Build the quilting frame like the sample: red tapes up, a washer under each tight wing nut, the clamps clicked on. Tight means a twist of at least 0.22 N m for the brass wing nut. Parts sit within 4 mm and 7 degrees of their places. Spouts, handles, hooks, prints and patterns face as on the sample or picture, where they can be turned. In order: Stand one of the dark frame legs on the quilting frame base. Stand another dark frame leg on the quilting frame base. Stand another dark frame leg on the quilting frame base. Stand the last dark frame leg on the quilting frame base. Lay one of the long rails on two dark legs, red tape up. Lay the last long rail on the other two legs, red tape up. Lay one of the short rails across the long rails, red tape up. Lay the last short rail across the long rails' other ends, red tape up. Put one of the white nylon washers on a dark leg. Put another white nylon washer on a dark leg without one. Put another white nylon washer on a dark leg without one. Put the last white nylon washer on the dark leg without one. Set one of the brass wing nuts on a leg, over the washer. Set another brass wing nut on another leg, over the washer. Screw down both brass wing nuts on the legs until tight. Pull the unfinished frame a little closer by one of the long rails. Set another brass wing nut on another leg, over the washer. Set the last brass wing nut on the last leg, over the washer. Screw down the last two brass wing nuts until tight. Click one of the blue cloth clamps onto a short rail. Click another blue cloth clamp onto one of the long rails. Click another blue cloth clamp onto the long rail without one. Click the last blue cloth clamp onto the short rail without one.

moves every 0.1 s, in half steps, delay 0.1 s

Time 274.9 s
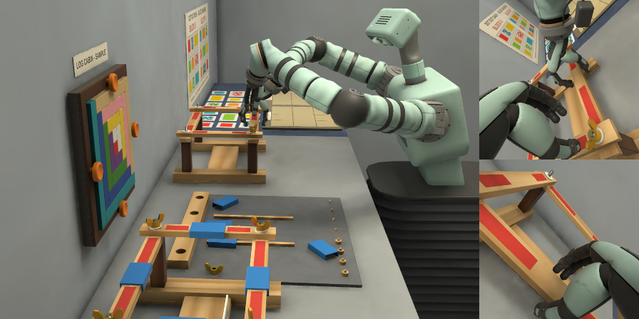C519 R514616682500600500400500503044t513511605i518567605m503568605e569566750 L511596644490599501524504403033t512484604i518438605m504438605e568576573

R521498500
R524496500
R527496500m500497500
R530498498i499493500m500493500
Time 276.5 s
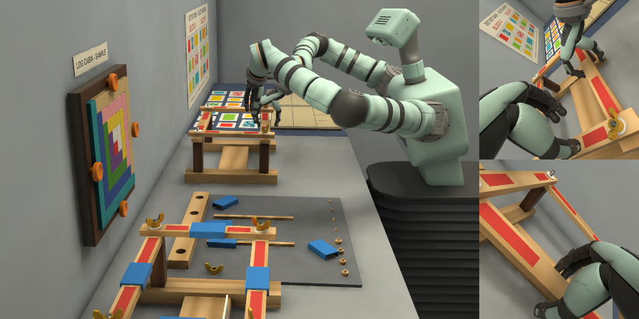C519 R523616681500600500400500504042t513511605i518565605m503565605e571563752 L511596644490599501524504403033t512484604i518438605m504438605e568576573

Ri500496500m500497500
Ri500497500
Ri500498500m500498500
R504496502 L503496495t500497500i500503500m500503500
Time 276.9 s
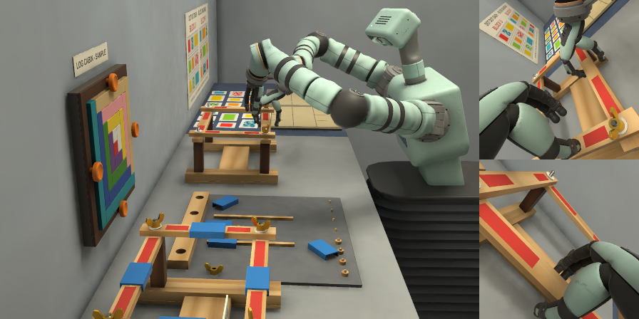C519 R524616681500600500400500503041t513511605i517565605m503565605e571563752 L511596644490599501524504403033t512484604i518438605m504438605e568576573

R497494503i500499500m500499500 L501496470500502500500t501497500m500501500
R493490501 L498498443500504497500t501492499i499505499m500502500
R496480501i500502500m500502500 L497498420499504496500t500499500i500501500
R500470500i500503500m500503500 L497498408499506496500t500496500i500503500m500502500
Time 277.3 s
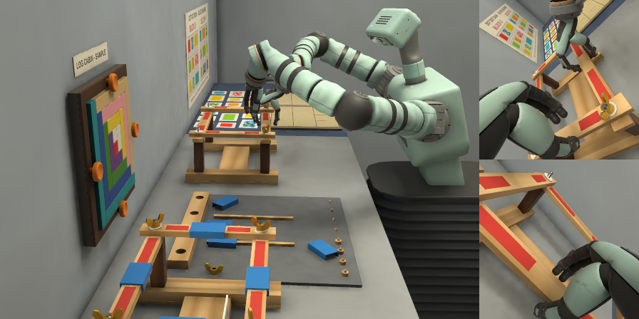C519 R522614681500600500400500503041t513511605i517564605m503564605e571562751 L510596633492600502522503403025t513479604i518442605m504440605e572578568

R501462502i500503500m500503500 L495500403498506494500t500502500i500499500m500501500
R504456502i500502500m500502500 L496498400498506494500t500502500i500499500
R505454503 L496498400498506494500
R505454503 L495498403498506494500
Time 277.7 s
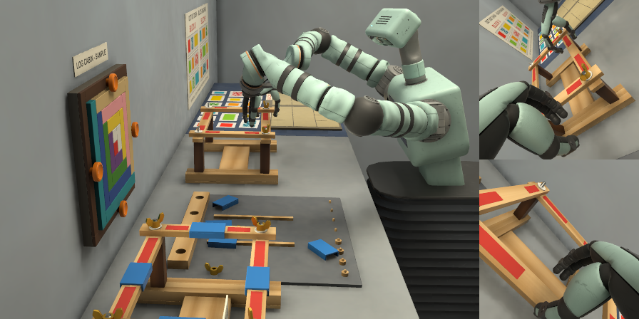C519 R523606681500600500400500503044t513511605i518567605m503567605e573558751 L509596610496600501517502402027t513480604i518441605m504441605e576579563

R507458502 L496498410498504494500
R508464501 L497498423497504497500e488508508
R507470502 L497498439497504497500e481520514
R504476502 L499498456e479522516
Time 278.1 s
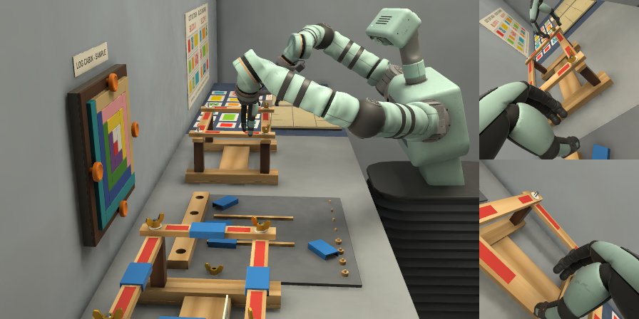C519 R524598681500600500400500503044t513511605i518567605m503567605e575555751 L508596592499600501514501401027t513481604i518441605m504441605e575581563

L500498479e486516512
R504494502
hold
hold
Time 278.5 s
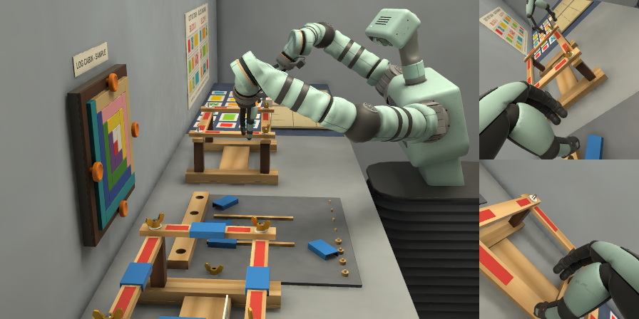C519 R524597681500600500400500503044t513511605i518567605m503567605e575554751 L507597589500600500514500401027t513481604i518441605m504441605e574582564

hold
hold
R500498503
L504496505
hold
